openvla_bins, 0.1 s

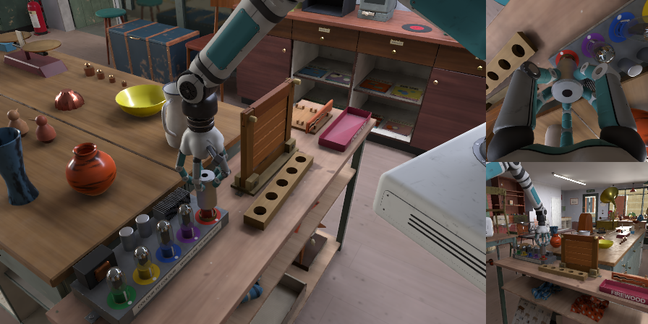R -93 42 946, 0 82 58, -87 -28 41, 45, tips 0 -30 145, 29 -9 145, 18 25 146, -18 25 145, -29 -9 145. Base. Camera 746, 0 -82 -58

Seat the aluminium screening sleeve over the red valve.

128 134 132 128 128 128 49 128 128 128 128 128 128 128 128 128 128 128 128 128 128 128 128 128 128
